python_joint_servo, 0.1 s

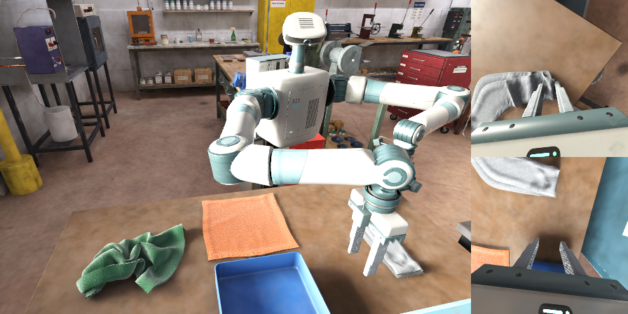R joints 91 44 -81 86 -90 99 -28, 674 -311 964, 0 1 -100, 94 -34 -1, 55. L joints 92 32 -97 121 87 -79 -74, 501 86 874, 3 -8 -100, -30 95 -9, 29. Torso joints 643. Base. Camera 913 -808 1499, -75 45 -49, 52 86 0
right.servo_j([1.585, 0.761, -1.410, 1.498, -1.568, 1.734, -0.485])
right.gripper.move(0.055)
left.servo_j([1.614, 0.566, -1.698, 2.115, 1.516, -1.378, -1.285])
left.gripper.move(0.029)
torso.move(0.643)
base.move(0.000, 0.000, 0.000)

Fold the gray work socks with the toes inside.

right.servo_j([1.585, 0.760, -1.410, 1.497, -1.567, 1.735, -0.486])
left.servo_j([1.608, 0.569, -1.699, 2.117, 1.506, -1.370, -1.283])
left.gripper.move(0.019)
